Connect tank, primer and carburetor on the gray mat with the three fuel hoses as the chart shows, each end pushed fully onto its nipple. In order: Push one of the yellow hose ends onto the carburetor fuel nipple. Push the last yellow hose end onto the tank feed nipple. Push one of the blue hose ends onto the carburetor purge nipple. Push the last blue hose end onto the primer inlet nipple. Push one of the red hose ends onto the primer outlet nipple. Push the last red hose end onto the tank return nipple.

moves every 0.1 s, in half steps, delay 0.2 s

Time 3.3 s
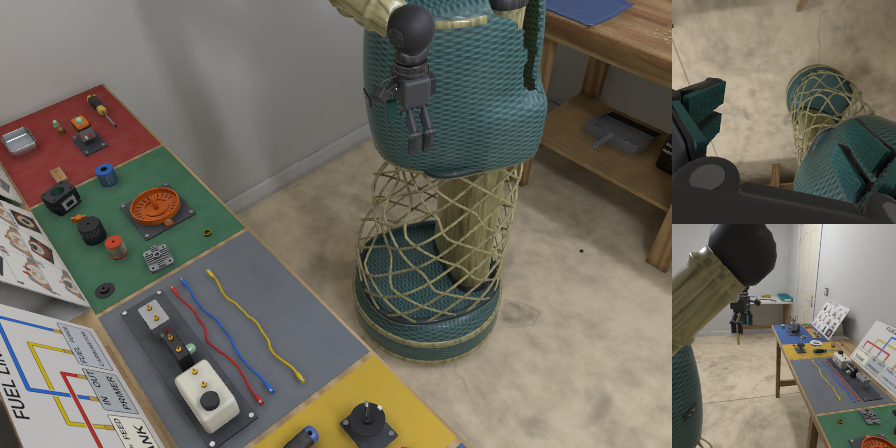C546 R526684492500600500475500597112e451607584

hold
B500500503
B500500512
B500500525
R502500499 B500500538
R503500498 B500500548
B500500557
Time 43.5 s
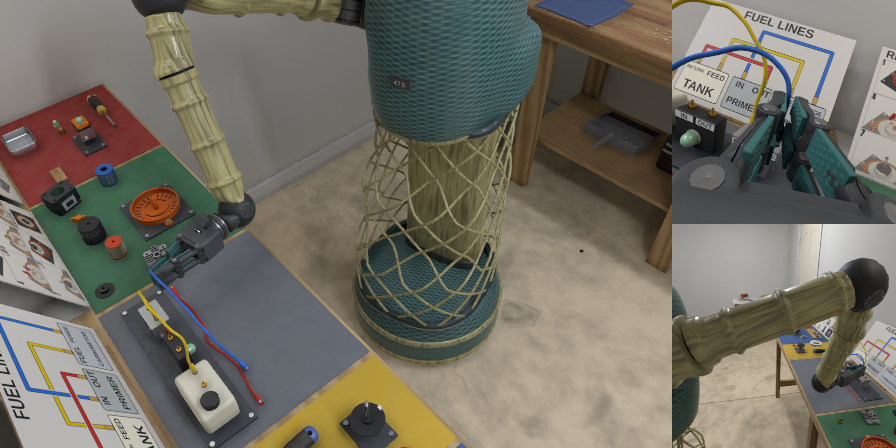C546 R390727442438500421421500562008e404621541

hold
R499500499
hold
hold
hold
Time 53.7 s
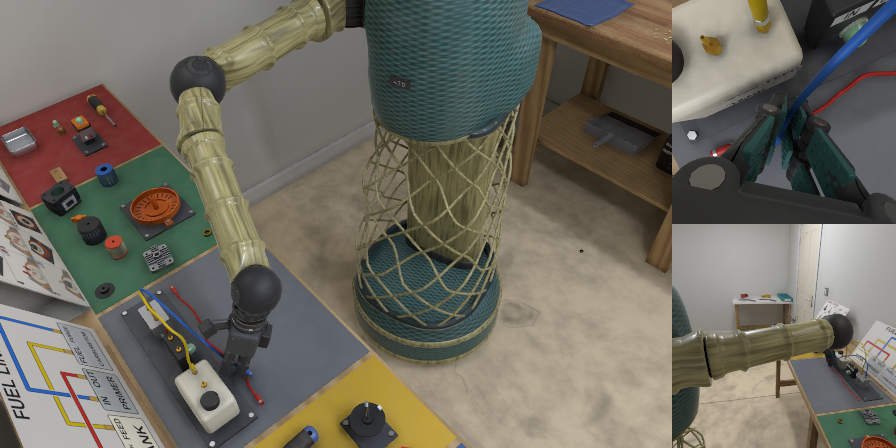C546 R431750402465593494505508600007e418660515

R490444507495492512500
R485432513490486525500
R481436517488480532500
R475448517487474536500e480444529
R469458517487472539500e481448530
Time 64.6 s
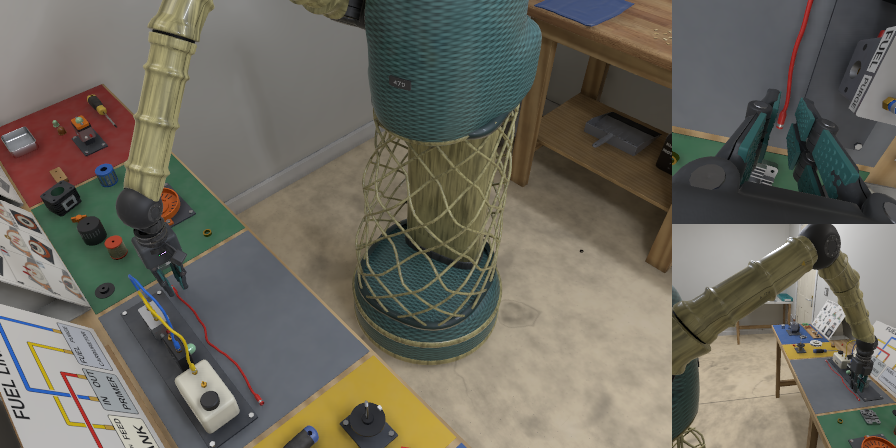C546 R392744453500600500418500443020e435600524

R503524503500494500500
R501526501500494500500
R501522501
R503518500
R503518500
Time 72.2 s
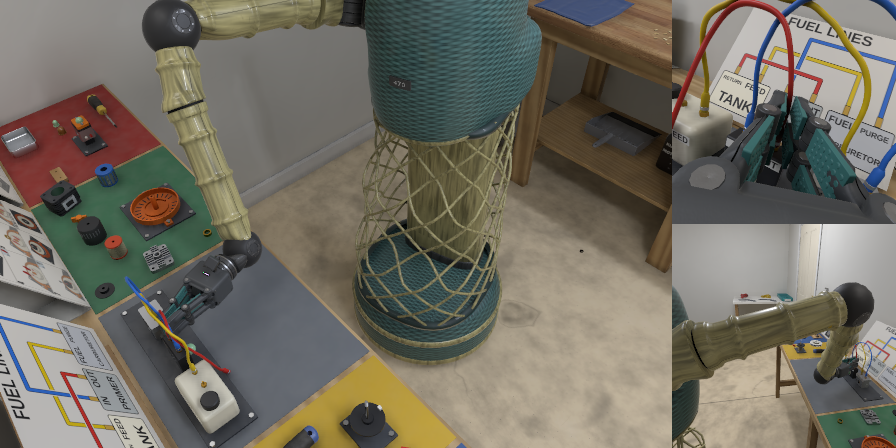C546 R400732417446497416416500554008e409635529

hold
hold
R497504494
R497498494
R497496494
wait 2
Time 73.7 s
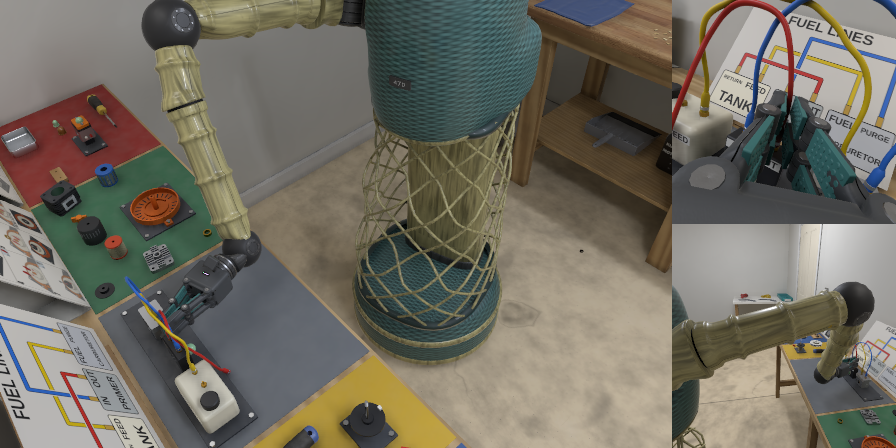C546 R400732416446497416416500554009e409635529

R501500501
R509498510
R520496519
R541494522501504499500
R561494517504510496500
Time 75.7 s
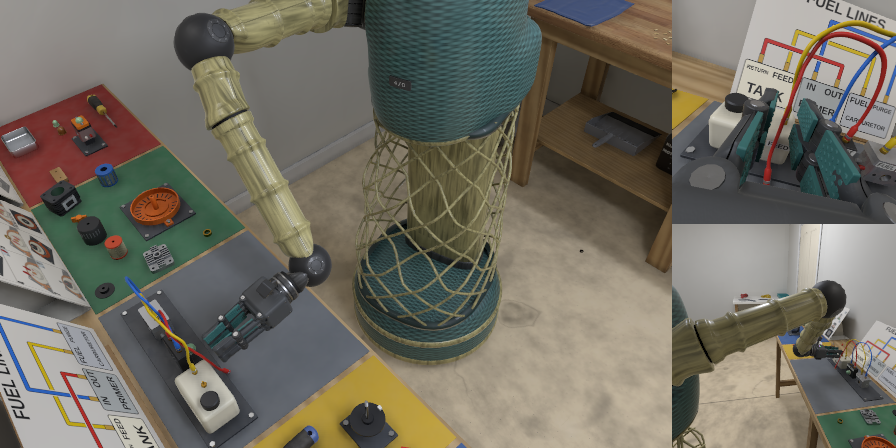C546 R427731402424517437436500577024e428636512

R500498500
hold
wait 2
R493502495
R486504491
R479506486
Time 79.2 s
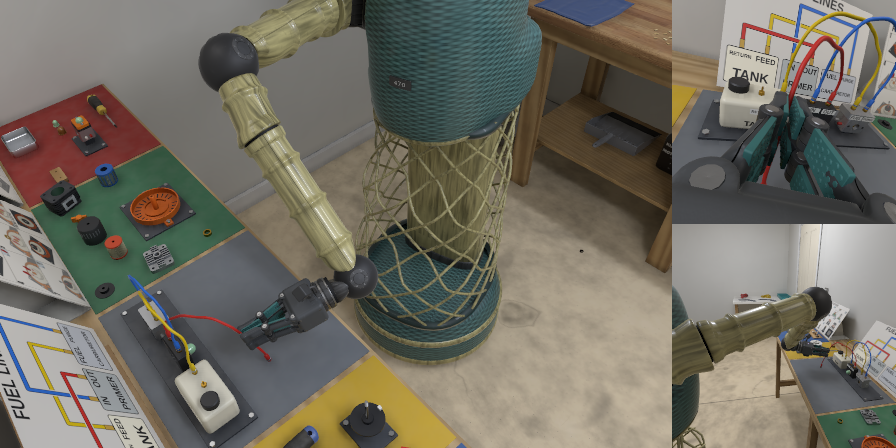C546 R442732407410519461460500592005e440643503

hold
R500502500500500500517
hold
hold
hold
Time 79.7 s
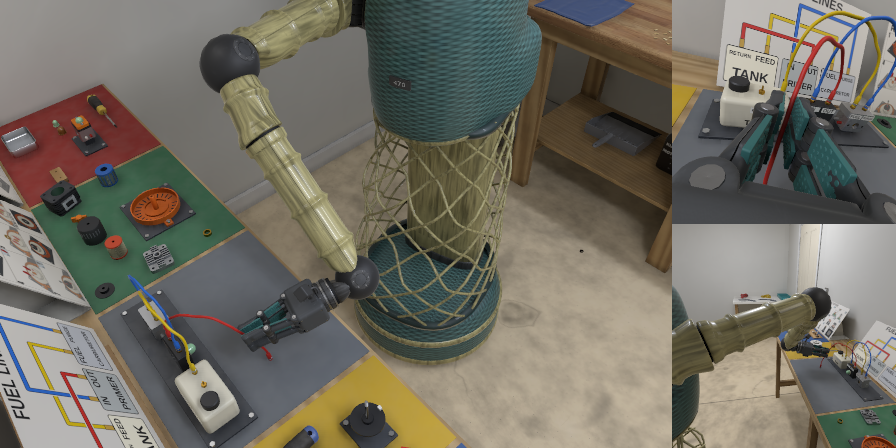C546 R442733407410519461460500592021e440643503

R503498503
R514500506500500497500
R526504511503500492500
R533516516507500475500
R530528516509502459500
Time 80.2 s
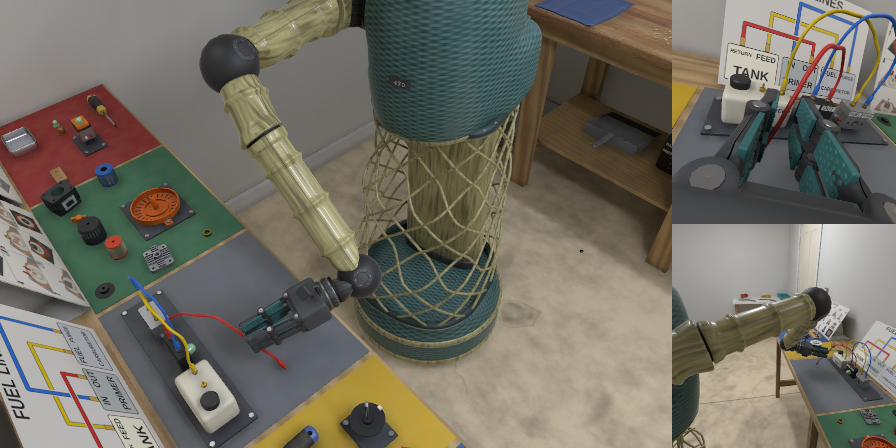C546 R444733408410521461460500592022e440643503

R521538514512502451500
R512542511514502453500e440526532
R504534504510500464500
R497524500505500476500
R496512498502500487500
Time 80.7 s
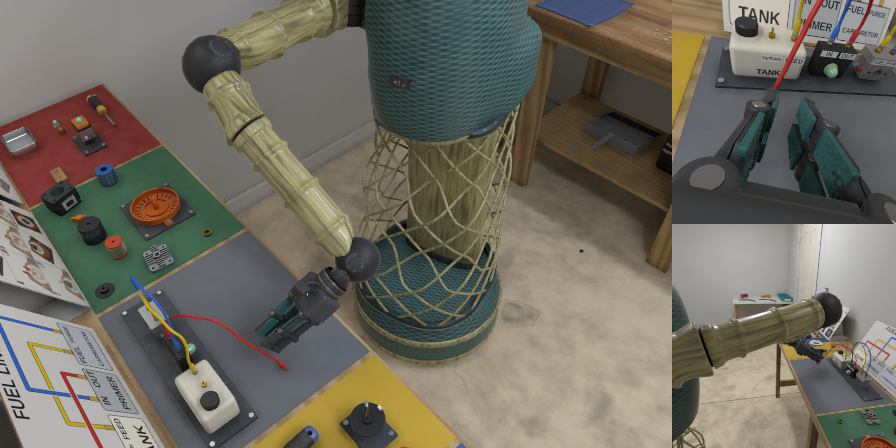C546 R451742411424556466463506593022e430646508

R499504499
hold
hold
R505504493497500494500
R509508483494498487500
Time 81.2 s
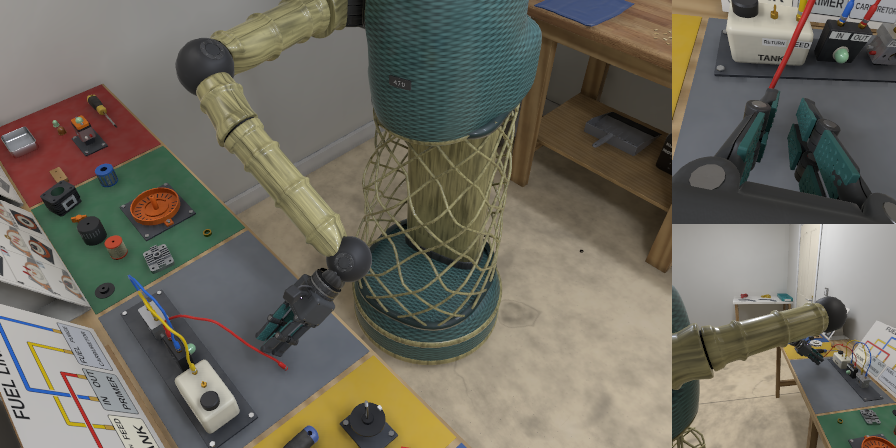C546 R450744411429562467463507593022e426648511

R511512479488498478500
R510514478484498474500
R504514480486498478500
R499512484491498484500
R498512491
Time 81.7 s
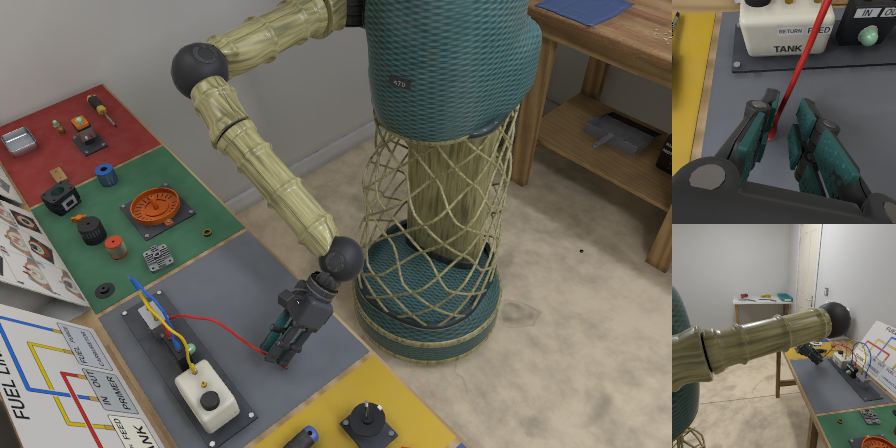C546 R452747406440570460464522591022e422652513

R497508497499498499500
R499504499
hold
hold
hold
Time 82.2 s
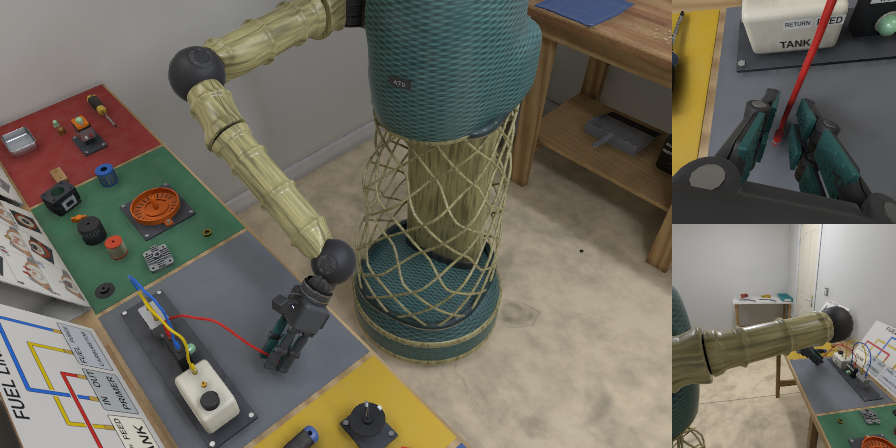C546 R452749404444571457464526590022e419655515

R500498500500500500478
hold
hold
hold
hold
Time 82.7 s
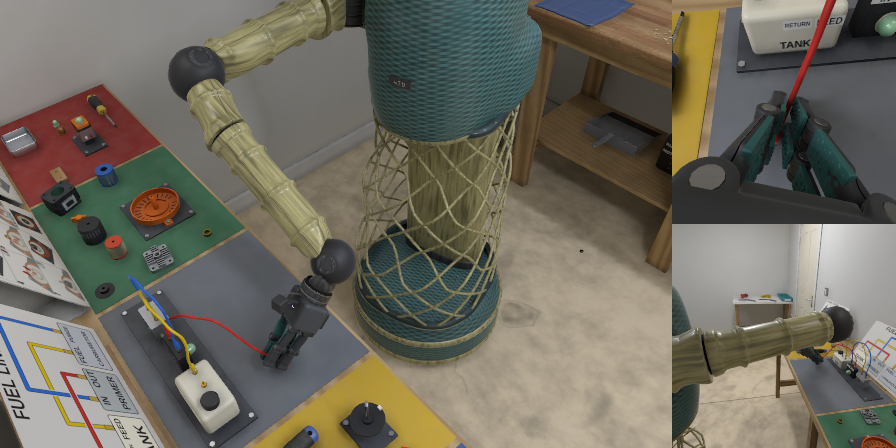C546 R451749404444571457464526590008e419655515

hold
R500490500
R497470500
R492446500498496507500e495472507
R482424498498490518500e497452511
R464418490497484532500e502438511
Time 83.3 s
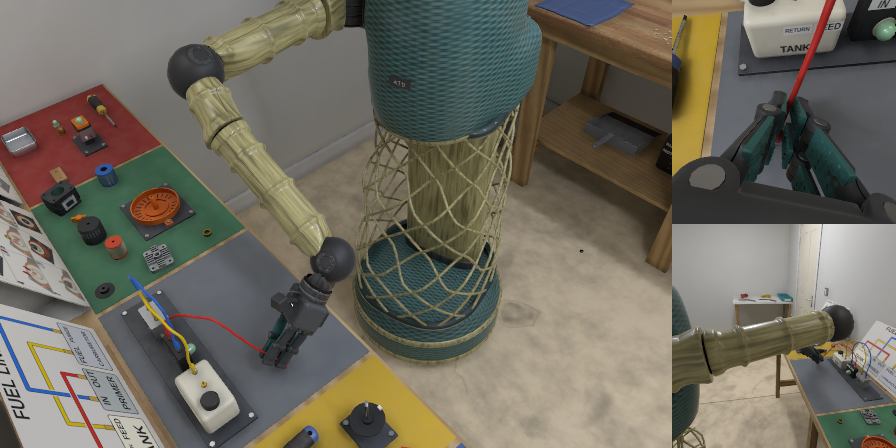C546 R451746404444571457464526590008e419653515

R447426483497480541500e507440507
R433446474498476545500e507456505
R424466464501476545500
R422484455501478537500
R423496448500480527500
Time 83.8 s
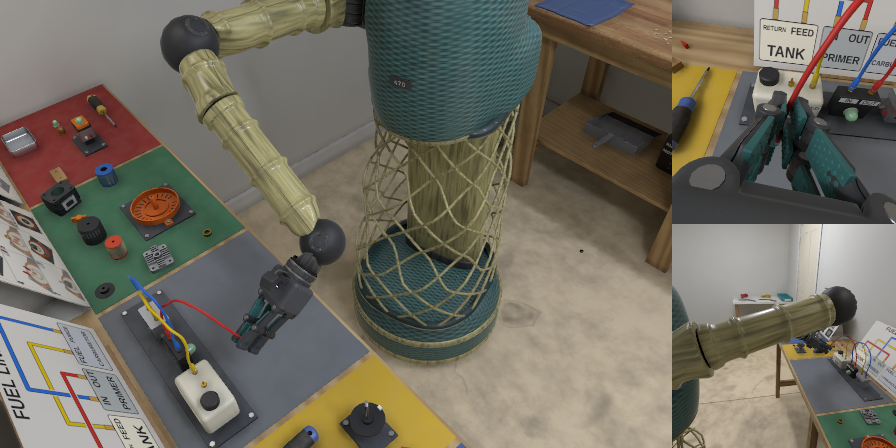C546 R440727400434551446444514582008e419639518

R436502453501486516500
R455506462500492506500e496518498
R476506476e494518500
R491504490
hold
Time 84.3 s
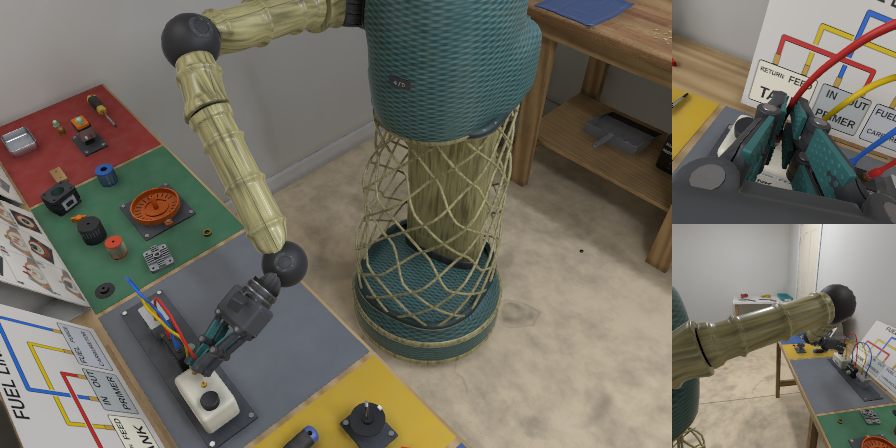C546 R421726388433537436431499572008e420639517

R501500501
hold
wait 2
R503500500
hold
hold
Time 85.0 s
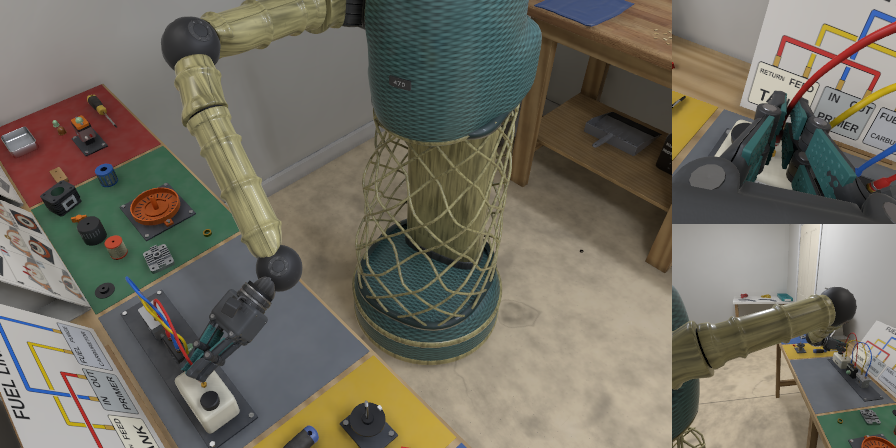C546 R420726387433537435431500572008e419640517

hold
R500502500
R501506501
R501510501
R501510501
R500510500
R500510500
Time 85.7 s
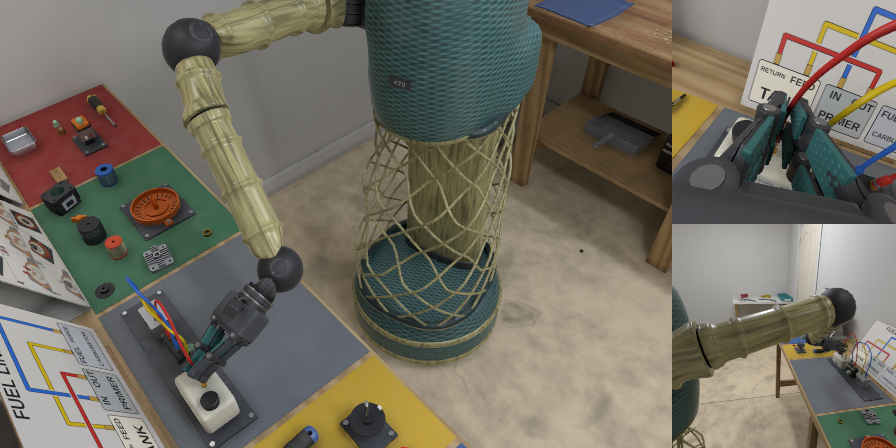C546 R420728387433537436431500572008e420641517

R501510499
R501514499
R501518499
R500522497
R500524497
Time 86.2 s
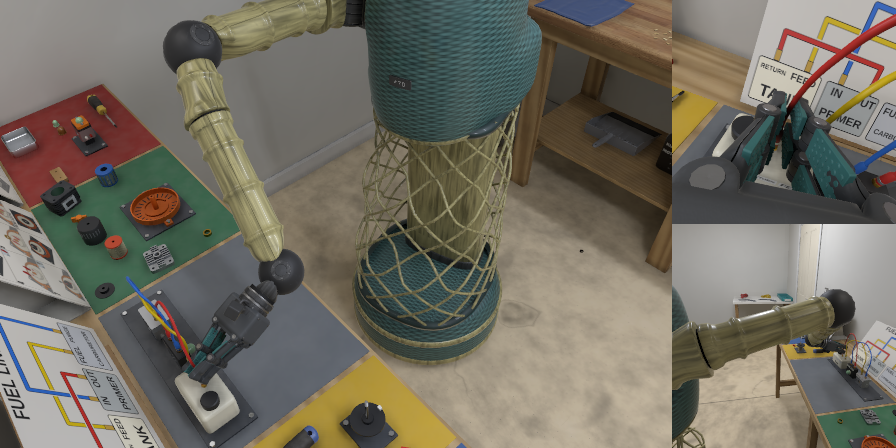C546 R420729388433536436431500572008e420642516

R500528497
R500532497
R500532497
R500534497
R500538497
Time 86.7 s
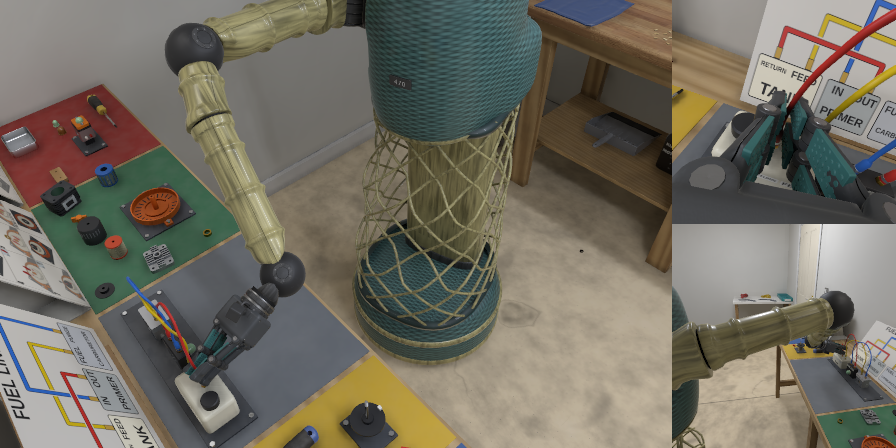C546 R420731388432535435431500572008e420643516

R500544497
R500548497
R499506496503500497500
hold
hold
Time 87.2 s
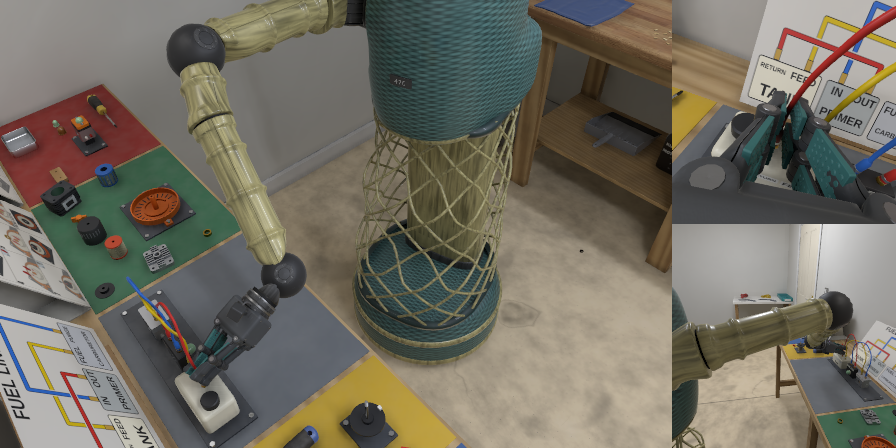C546 R420731388432534435431500572008e421644515

hold
hold
hold
R500502497502498496500
R500498497
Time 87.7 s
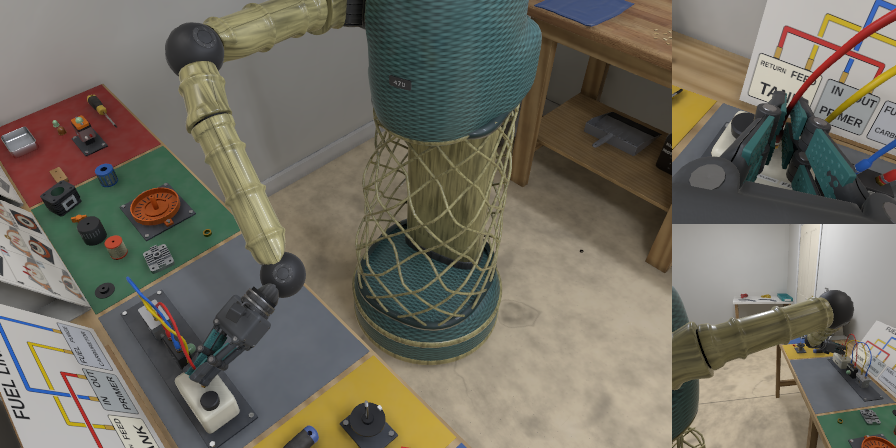C546 R420731388432536436431500572008e421643516

R501498499
hold
hold
R501498499500500500514
hold
R501498499
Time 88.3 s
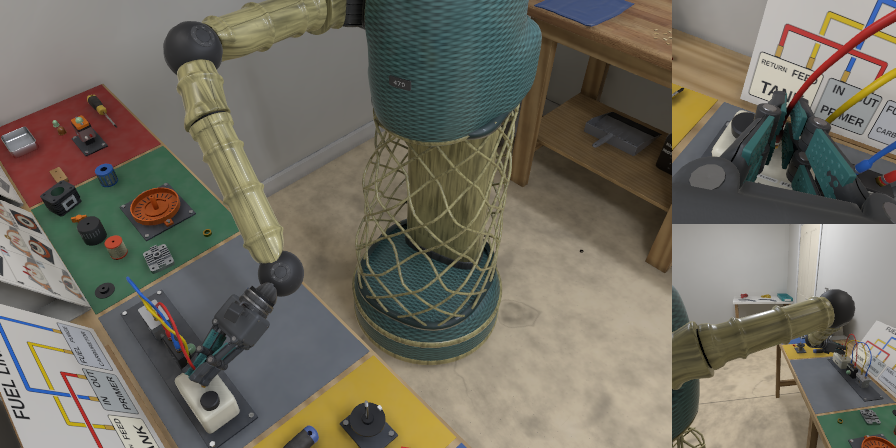C546 R420731387433537436431500572008e420642516

hold
R507498507
R518498516
R532496530
R545492543e494484508
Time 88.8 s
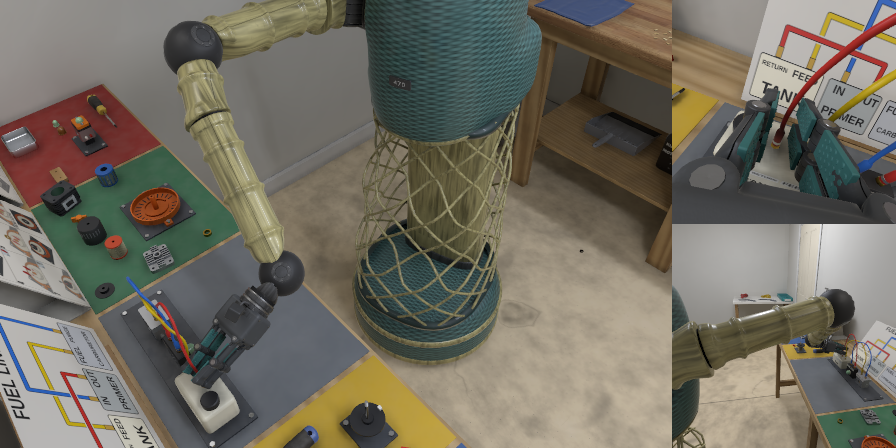C546 R421730388433537436431500572022e420641516

R551486551e494478511
R551480551e498474510
R551472548e499468511
R549464545e499466511
R541464539
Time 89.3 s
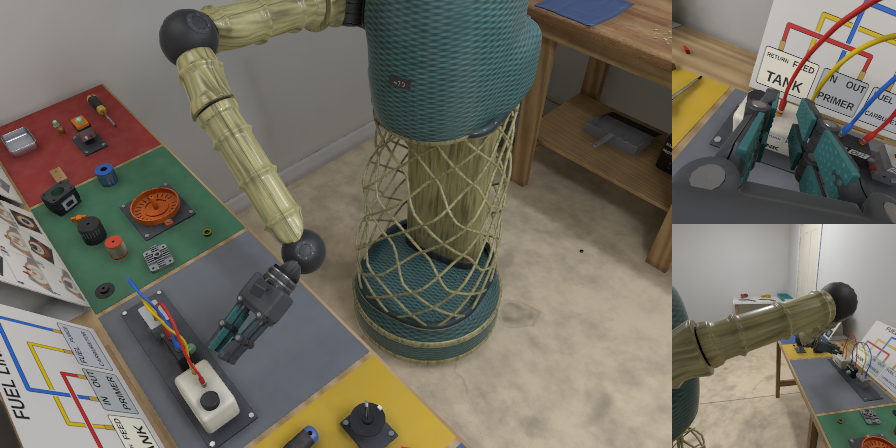C546 R432728399433537435430500572022e419636519

R527468527
R515480513
R507492505
hold
R500500500
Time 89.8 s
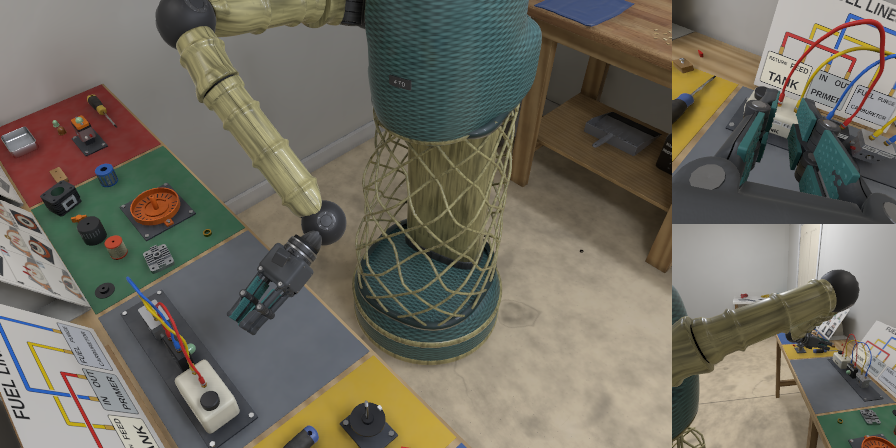C546 R442719408433537435430500572022e419628521

hold
hold
hold
hold
hold
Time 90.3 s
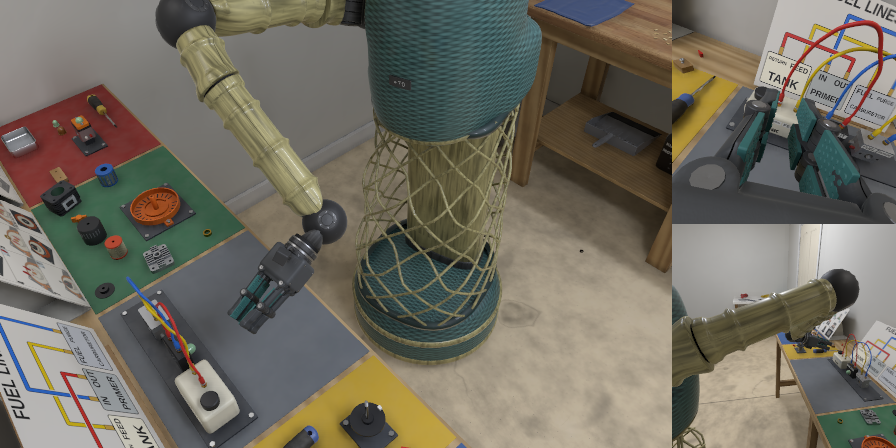C546 R442719408433537436431500572022e419628521

hold
hold
hold
hold
hold
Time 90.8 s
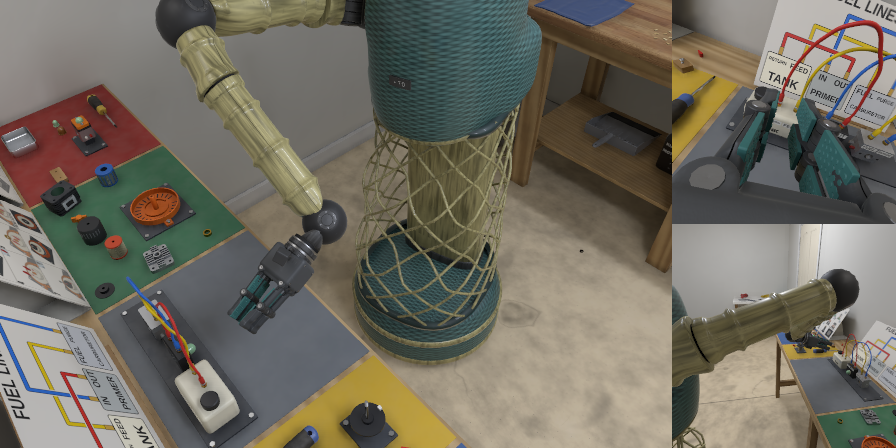C546 R442719408433537436431500572022e419628521

done
